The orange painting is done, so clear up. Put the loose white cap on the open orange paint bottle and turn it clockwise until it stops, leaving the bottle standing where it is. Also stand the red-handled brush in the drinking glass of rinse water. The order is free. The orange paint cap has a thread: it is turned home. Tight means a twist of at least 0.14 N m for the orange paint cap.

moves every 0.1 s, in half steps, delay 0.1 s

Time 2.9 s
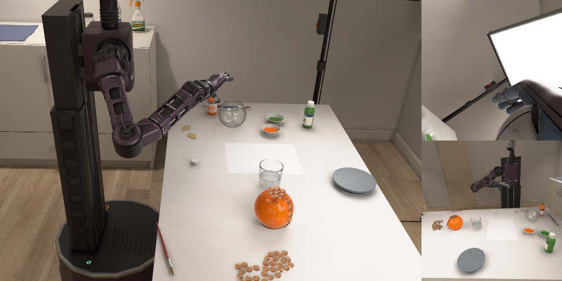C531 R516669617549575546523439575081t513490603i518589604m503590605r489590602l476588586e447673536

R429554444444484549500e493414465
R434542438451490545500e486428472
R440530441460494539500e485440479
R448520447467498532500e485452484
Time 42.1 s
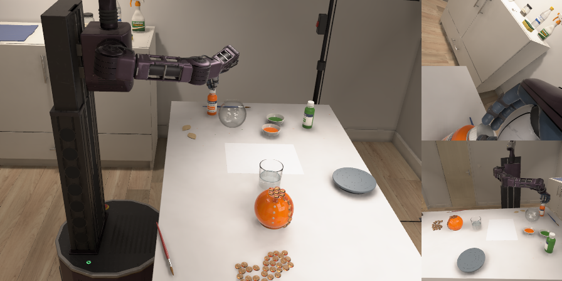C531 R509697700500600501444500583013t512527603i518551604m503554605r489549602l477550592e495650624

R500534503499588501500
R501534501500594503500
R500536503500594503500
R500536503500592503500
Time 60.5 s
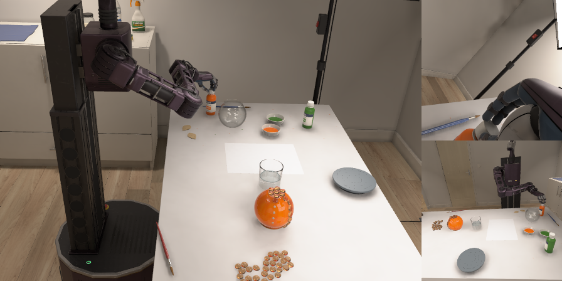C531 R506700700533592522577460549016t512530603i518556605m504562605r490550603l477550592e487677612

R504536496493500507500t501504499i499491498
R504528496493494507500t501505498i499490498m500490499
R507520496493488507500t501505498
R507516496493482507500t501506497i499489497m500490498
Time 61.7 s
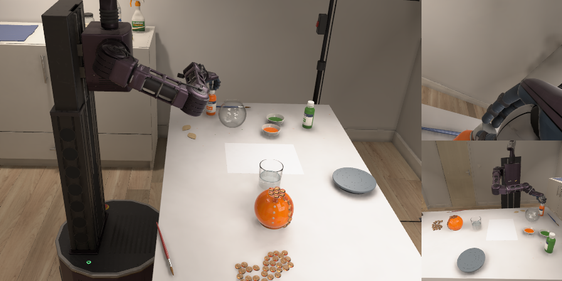C531 R507699699519593532544463582013t516530603i518553606m503558606r490548602l477550592e493668599

R503510497497458503500t499518492i499485495
R506510497497460503500
R504510499497458503500
R501510501499458501500t499518492m501489496
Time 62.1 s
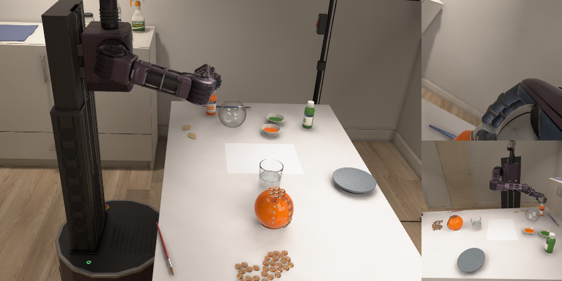C531 R507699698508593535519464591012t516531603i518553606m503558606r490548602l477549592e497657596

R504510501499460501500
R510510499497462500500
R521508490494462497500
R513506493494456500500
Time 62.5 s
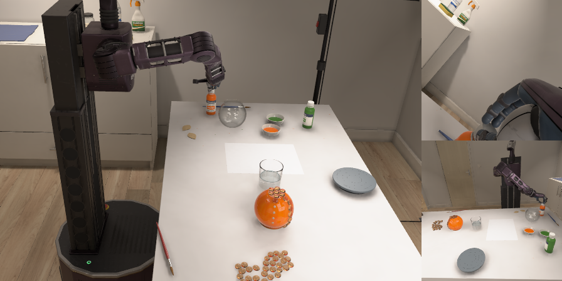C531 R508699698498593537493463593012t516531603i518553606m503558606r490548602l477549592e498624613

R506506497496466501500
hold
hold
hold
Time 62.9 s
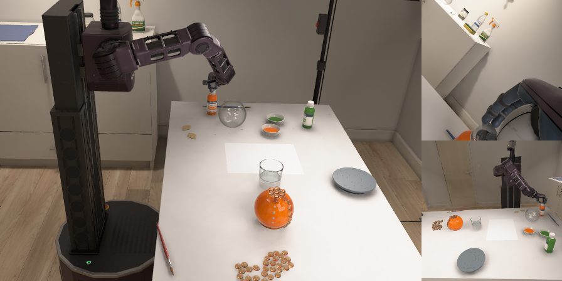C531 R509699698491593535476464590012t516531603i518553606m503558606r490548602l477549592e495621623

R499508499
R499516499
R500524497
R501532496
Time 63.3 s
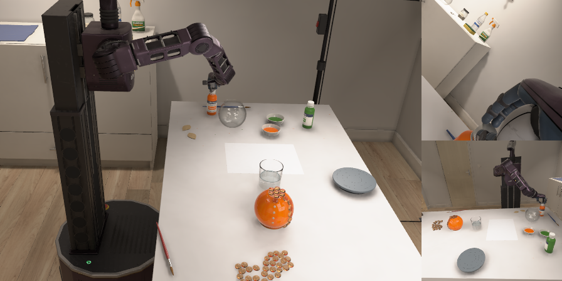C531 R508699698491593536476463590012t516531603i518553606m503559605r490548602l477549592e495621623

R501536496
R501536496494502500500
R500538497494508500500
R499536499494522500500
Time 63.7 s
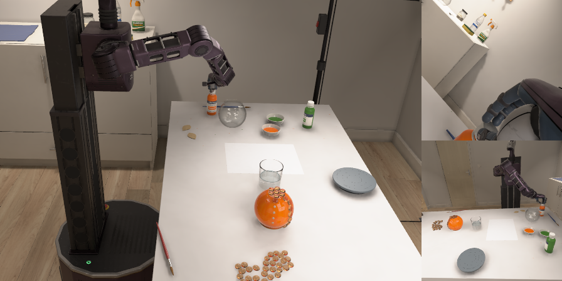C531 R509700697491592537477462590012t515533602i518554606m503561605r489549603l477549592e495622622

R497536500492530500500t500514494m500487497r500498499l500499500
R499536499492522500500t500509497i499487496m500488498
R501536499492510500500t500503499i499491498m500490499
Rt500500501i499493498
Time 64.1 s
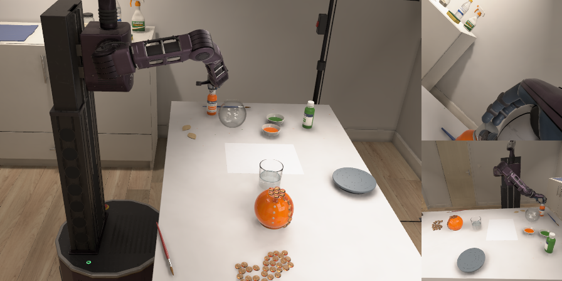C531 R508700697497592539491461592012t513532602i518554605m503561605r489551603l477548592e497624615

hold
Rt501501500
R503538497t501502499i499493499
R503540497
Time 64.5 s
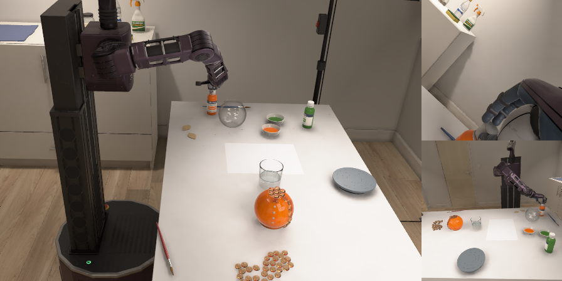C531 R508700698498592539491461592014t512530603i519554605m503561605r489550603l477548592e498624614

R503542497491506503500e506532494
R501542499491510503500t501503499i499492498e509542480
R500542500491520503500t501504499i498491498e512564461
R496542501491526503500t501505499
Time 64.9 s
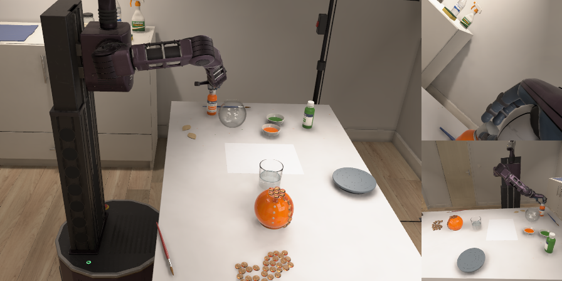C531 R508700698500592539494461592014t512531603i519554606m503561604r488551603l477548592e499627611

R494542500490528504500t501506498i498491497m500489500
R497542497490530504500t501507498
R500542497490528504500t501506498
R503542497491524506500e479588484
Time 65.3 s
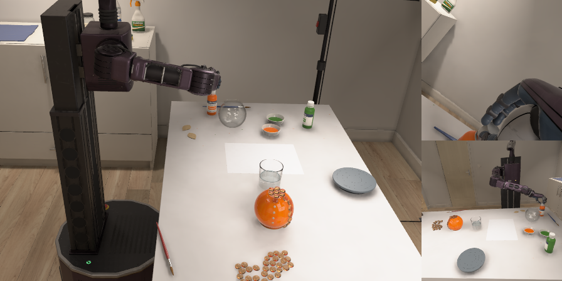C531 R507700698507592539512461591011t512532603i518550605m504561604r488553603l477548592e499649597

R506540497491516506500t502507498i499493498
Rt502508497
Rt502508497i499493498m500488500
Rt502509496m500488499
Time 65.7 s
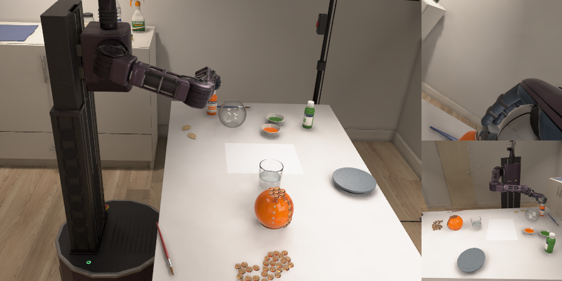C531 R507700698510592538518460590010t513533602i518549605m504561604r488554604l477548592e496660595

Rt502510496i499492497
R507532496491498506500t501511496i499491497m499487499
R506524497491492506500t501511496
R507518499490490504500t501512495i499491497
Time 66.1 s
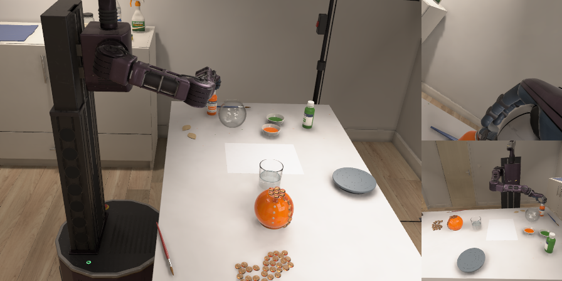C531 R507700698509592538517461590008t514534602i518549605m504561604r488554604l477548592e497659595

R506510500491492503500t501513494i499490496m500486498r502492497
R506506500493494504500t500514493i499490496
R504504501496496504500
Rt497504498i500499499m501495499r502499499l499505501
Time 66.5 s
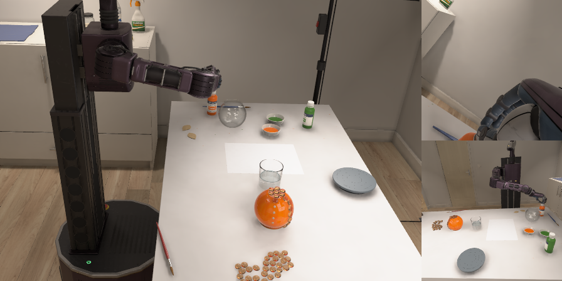C531 R507699698505593536512463592003t517536602i517546604m503557605r488551603l477548592e499651596

R500506500t496488502i500512501m500504500r501506500l499514501
Rt495476503i500520501m500511500r500516500l500518500
R500506500497500500500t496474502i500521501m500511500r500514499l501514500
Rt498483501m500509500r501511499l501509499
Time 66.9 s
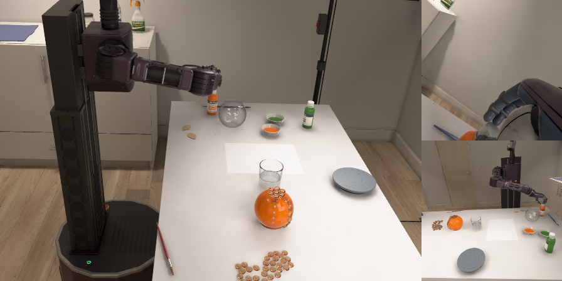C531 R508700698505593536512464593029t513521604i517560605m503564605r489561603l476564592e499649597

Rt500494500i500505500m500506500
Rm500501500
R499498501i500499500m500499500l500501500
R499490501m500498500
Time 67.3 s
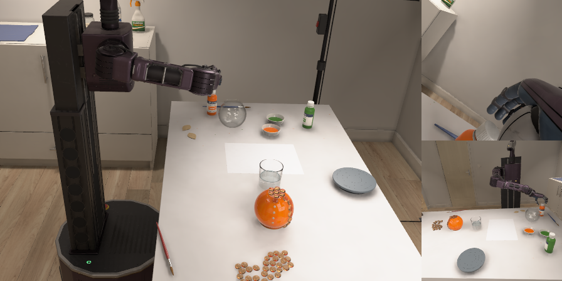C531 R508700698505594535511465593047t513510604i517569605m503570605r490569602l477570592e499649597

R497480500
R497462497
R497446497
R497426497
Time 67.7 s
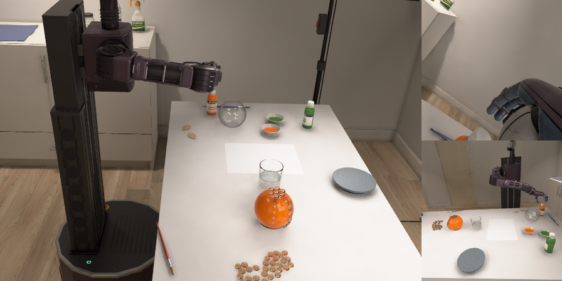C531 R508694698505594535512465593045t513510604i517568605m503569605r490569602l477570592e499646597

R497418497
R497444497
R497478500
hold
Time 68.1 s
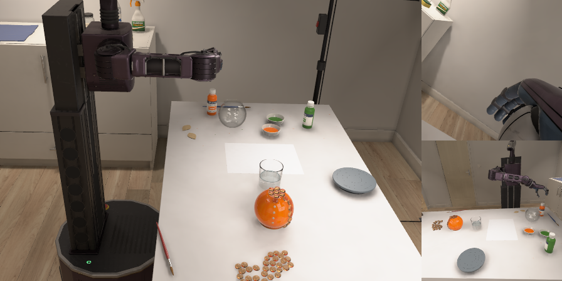C531 R507681697505594535511465593045t513510604i517568605m503569605r490569602l477570592e500635595

hold
hold
hold
hold
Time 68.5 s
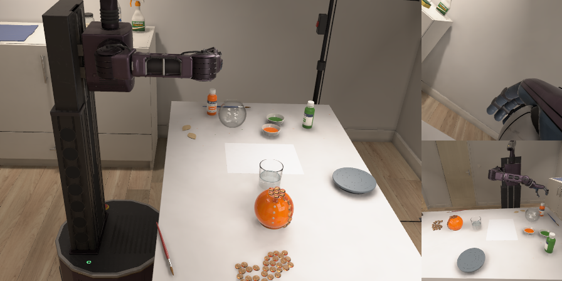C531 R507681697505594535512465593045t513510604i517568605m503569605r490569602l477570592e500635595

hold
hold
Ri500501500m500499500
Rt500495501i499506501m500491498r500495499l500499500
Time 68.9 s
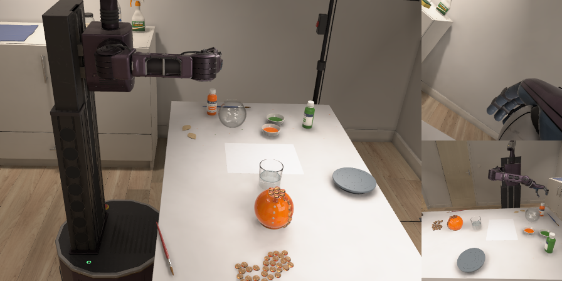C531 R507681697505594535511465593045t513510604i517568605m503569605r490569602l477570592e500635595

Rt499488501i497514501m501478485r500478489l502486498
Rt500482499i496517499m501472469r501468473l505469487
Rt500484498i496513498m502479466r502473460l505466469
Ri498507498m501490476l503479463
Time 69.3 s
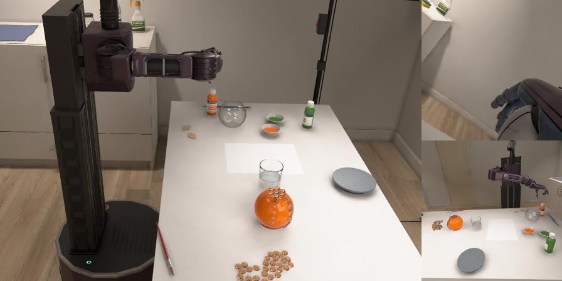C531 R507681697505594535512465593054t512496605i514584605m504542582r490540583l480546584e500635595

Rt500496499m501497490l501493475
Rm500499495l500500488
Rm500500496r500500496l500501495
R497500503r500501496e501514499
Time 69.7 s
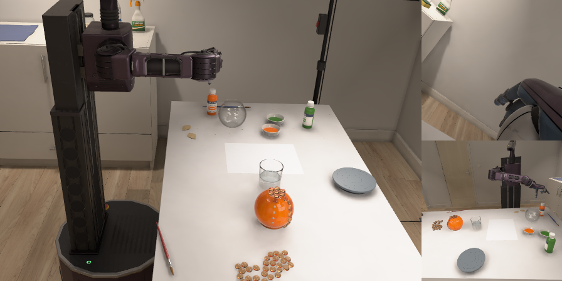C531 R507681697505594535512465593061t512489603i513589604m505536564r492533559l482532552e500635595

Re499550493
Re494584491
Re489600494
Re483598503
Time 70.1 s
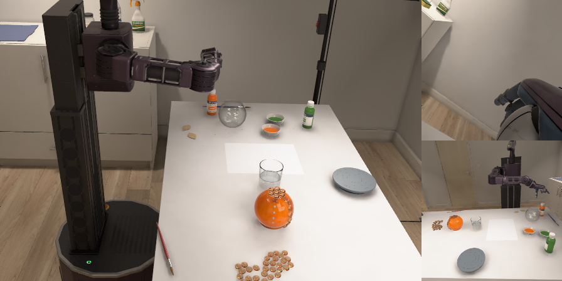C531 R507681697505594535512465593061t512489603i513589604m505536562r492534556l482533550e499644594

Re477598514
Re471594522
Re466592531
Re461588538
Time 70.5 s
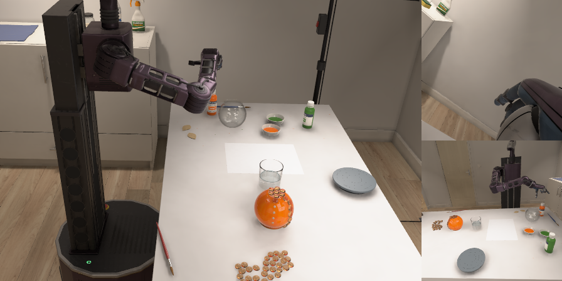C531 R507681697504594535511465593061t512489603i513589604m505536562r492534556l482533550e495664596

Re455582546
Rt500502501i500498501e451574553
R495502483503502497500t500509500i499491499
R491508456507506493500t500512496i500489496e482528453
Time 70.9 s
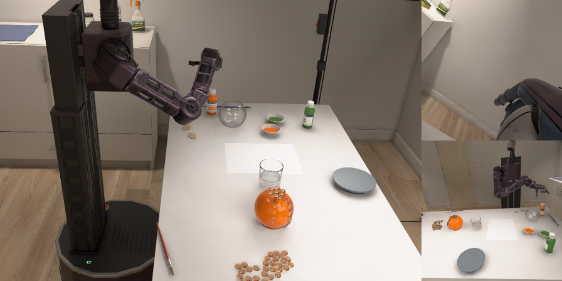C531 R507681697504593535512464593059t513490604i513587604m505536562r492534556l482533550e486681605

R488512425511512489500t500511494i500487489e482522406
R484516404514514486500i501489488e463534391
R479518395513514485500i501489492e444540387
R478518391513516485500t496494494i501490497
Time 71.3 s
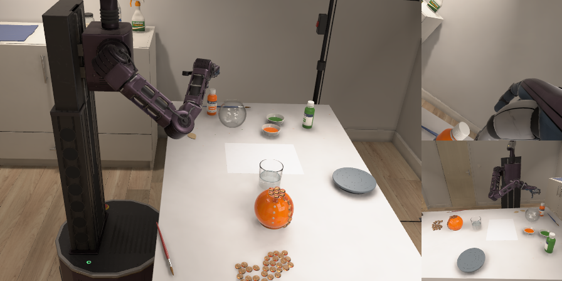C531 R505684681515589542516456588030t516510604i513569593m505536562r492534556l482533550e481687590

R479518392512516483500t499496489i501491499
R480520394512516483500t499503488
R482520392509516483500t500510492i500495500
R480520391506516483500t501511495i500497500
